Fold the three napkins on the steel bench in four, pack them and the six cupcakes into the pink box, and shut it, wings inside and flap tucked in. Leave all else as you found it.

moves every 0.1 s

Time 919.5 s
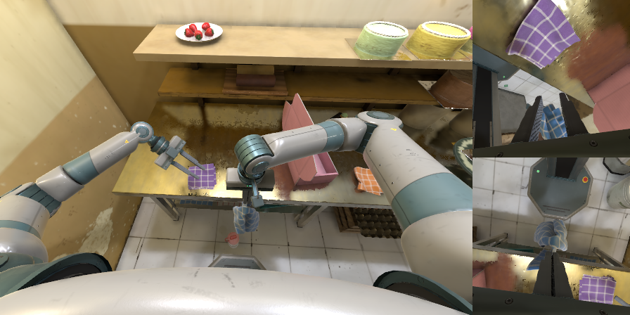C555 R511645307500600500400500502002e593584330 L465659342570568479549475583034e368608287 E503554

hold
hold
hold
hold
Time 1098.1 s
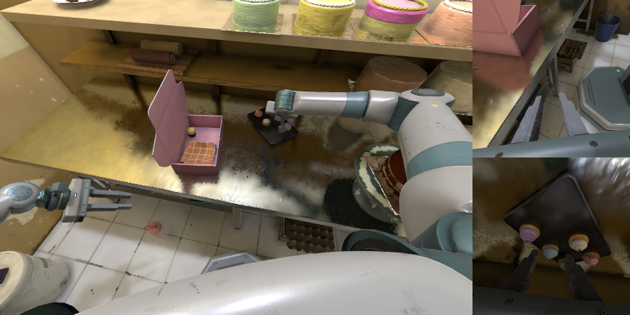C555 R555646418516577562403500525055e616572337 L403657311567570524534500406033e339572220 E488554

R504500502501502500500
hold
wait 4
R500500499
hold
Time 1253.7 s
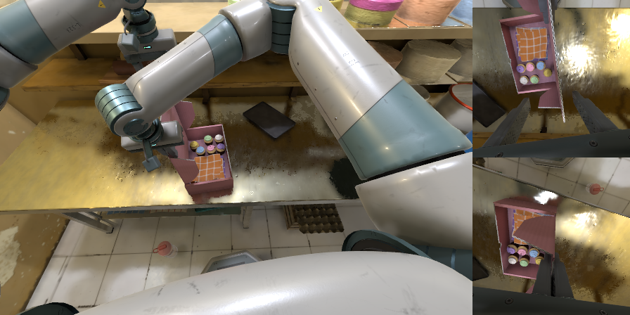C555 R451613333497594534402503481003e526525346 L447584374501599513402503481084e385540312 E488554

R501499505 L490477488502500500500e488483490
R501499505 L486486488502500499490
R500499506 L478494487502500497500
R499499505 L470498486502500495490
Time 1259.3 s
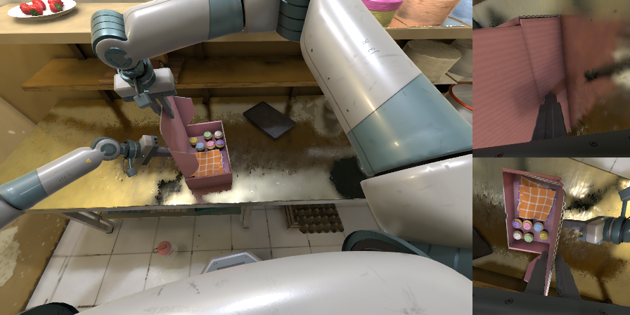C555 R446597360497594534402504480016e532520347 L444650362567562540437576488000e355594263 E488554

hold
hold
R502499499500500500484
hold
hold
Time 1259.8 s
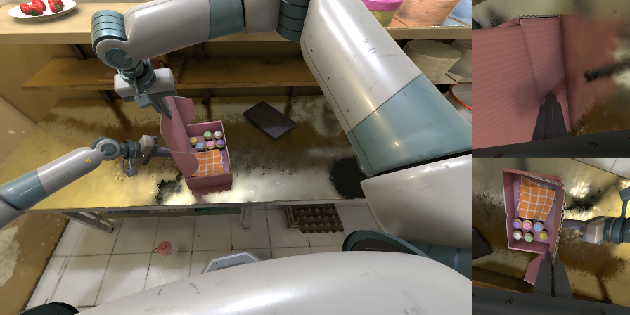C555 R446597360497594534402504480003e532520347 L444650362567562540437576488000e355594263 E488554

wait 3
R502499499500500503500
R502499499499500506500
R503499499498500511500
R504499500497500515500
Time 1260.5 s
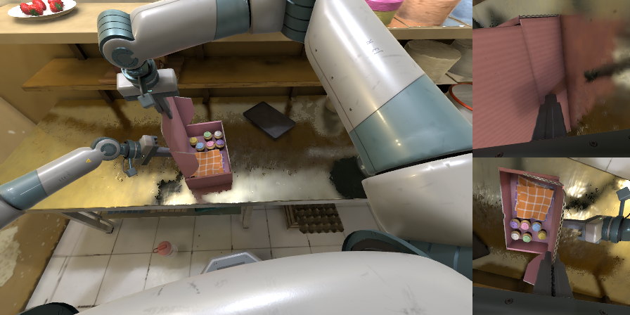C555 R446597360492594533402498480003e536521348 L444650362567562540437576488000e355594263 E488554

R504499500497500518500
R504499500496500520500
R504500500496500522500e549523511
R504500500496500523500e550525509
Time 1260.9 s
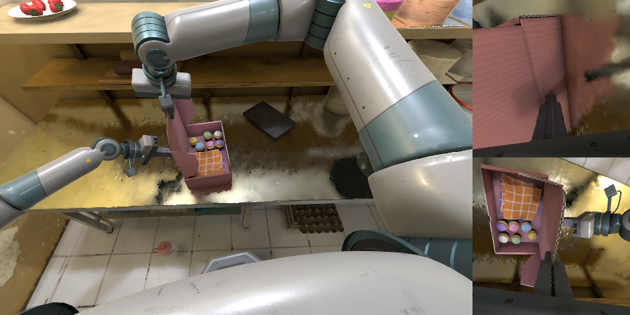C555 R447597360472591530404477481003e550526352 L444650362567562540437576488000e355594263 E488554

R504500500496500523500
R504500500496500523500
R503500500495500524500 L502499499
R503501500495499524500
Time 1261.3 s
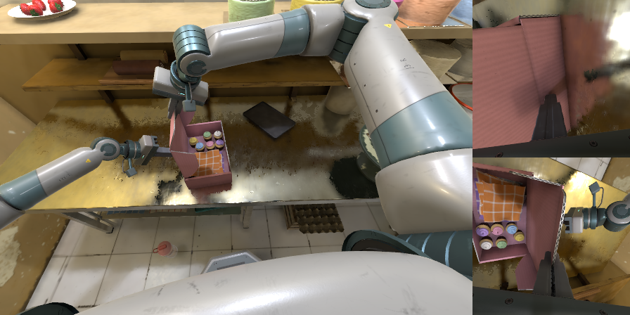C555 R448597361450583525413453483003e566536354 L444650362567562540437576488000e355594263 E488554

R503501499495499524500
R504501499496500523500
R503501499496500522500
R503501499496500522500
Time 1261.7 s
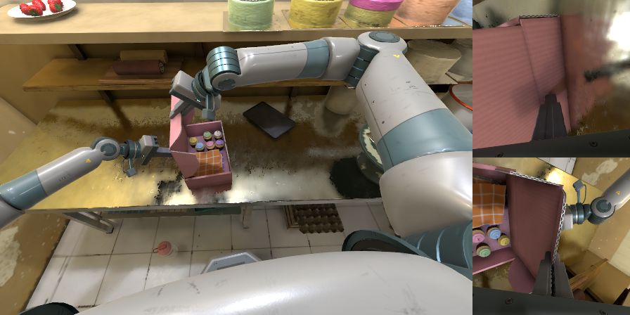C555 R449598361430568521429431486003e581551353 L444650362567562540436576488000e354594263 E488554

R503501499496500522500e533544489
R503501499496500521500
R502501499497500515500
hold
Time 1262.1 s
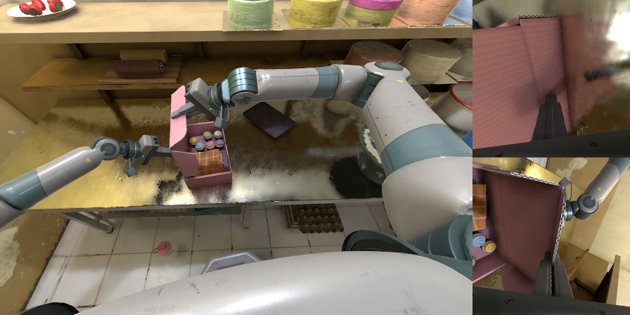C555 R450598361416552518446417489003e591564349 L444650362567563540436576488000e354594263 E488554

R500499499
hold
hold
hold
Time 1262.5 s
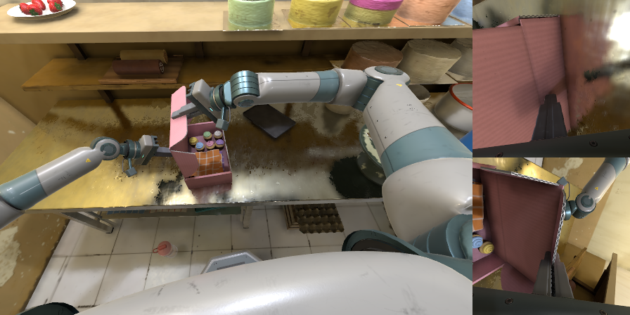C555 R450598361416551518447416490003e592565349 L444650362567562540437576488000e355594263 E488554

R501500499499499506500
R502500499498499511500
R502501499497500517500
R502502499496500519500
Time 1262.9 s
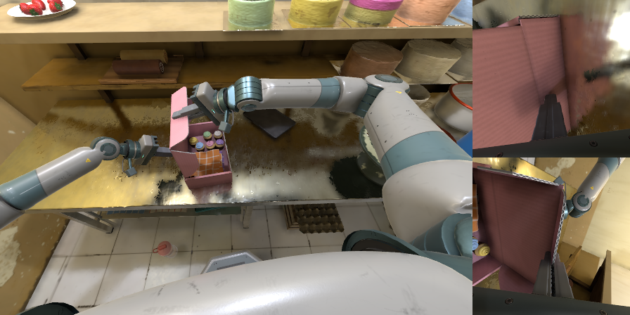C555 R450599361411543517455411491003e595571347 L444649362567562540437576488000e355594263 E488554

R501502499496500521500
R502502499496500522500
R501503499496500523500
R502503499496500523500
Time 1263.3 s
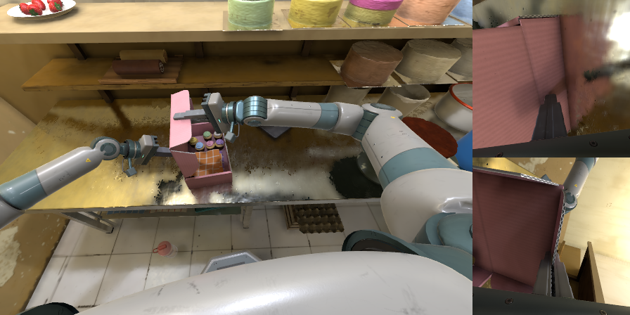C555 R451600361403521515478403495003e600588340 L444650362567563540436576488000e354594263 E488554

R501503499496500523500
R501503499496500522500
R501503498496500522500
R501503498496500522500
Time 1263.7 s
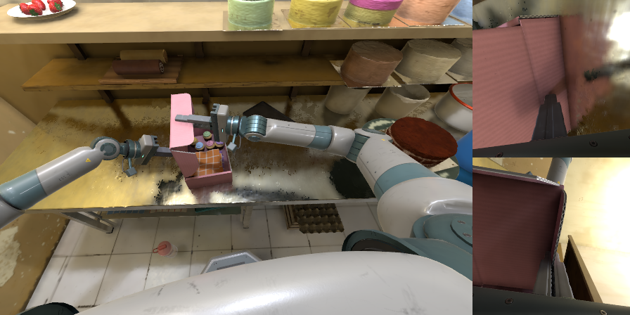C555 R451601361401496515504400500003e600603332 L444649362567563540436576488000e354594263 E488554

R501503498496500521500
R500503498496501519500
R500502498497501516500
R499502498497501512500
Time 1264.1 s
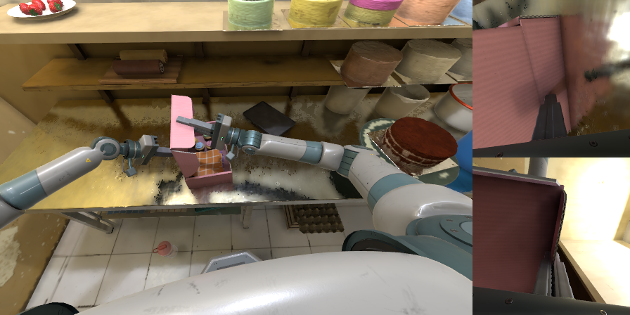C555 R451602361405474516527404505003e596614326 L444649362567562540436576488000e354594263 E488554

R500501499498500508500
hold
R500500499500500501500
hold
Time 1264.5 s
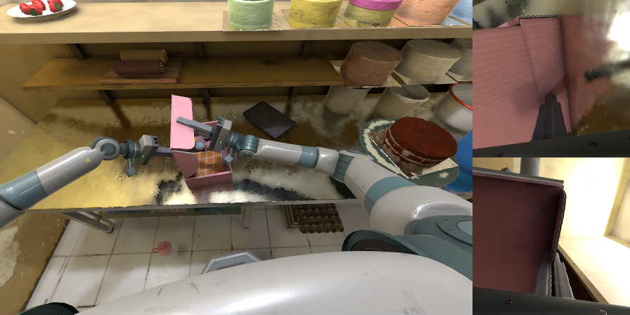C555 R451603361407468516534406507003e595617324 L444649362567562540437576488000e354594263 E488554

hold
R500499499501500496500
R500498499502500492500
R501497499503500487500
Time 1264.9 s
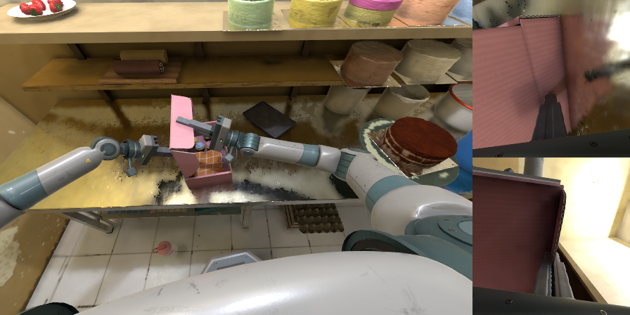C555 R451602361405473516528404506003e595616325 L444649362567562540437576488000e354594263 E488554

R501496499503500484500
R501496499504500481500
R501495499504500480500
R500495499504500479500
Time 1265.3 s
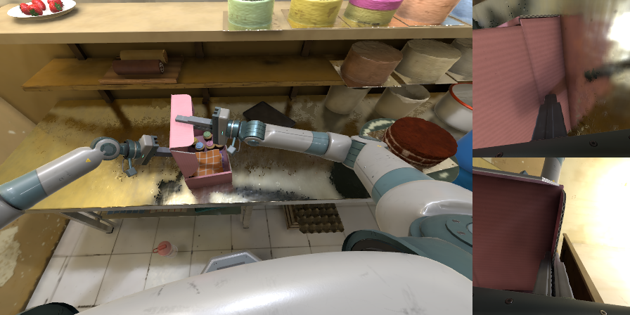C555 R451601361401495515505400501003e600607330 L444649362567562540437576488000e354594263 E488554

R500495499504500479500
R500495499505500479500e500451526
R500495499505500480500
R500495499504500480500
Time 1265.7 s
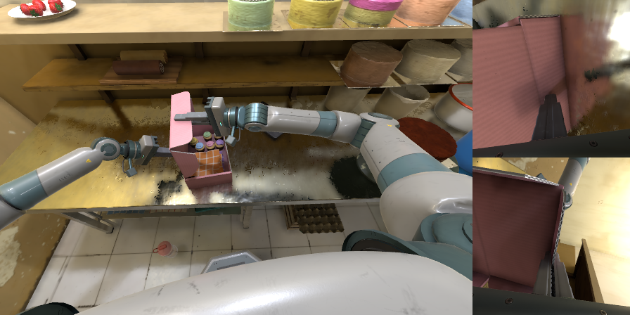C555 R451600361403520516479402496003e600592338 L444650362567562540437576488000e354595263 E488554

R499495499504500480500
R499495498504500480500
R499496498504500481500
R499496498504500482500e481452518
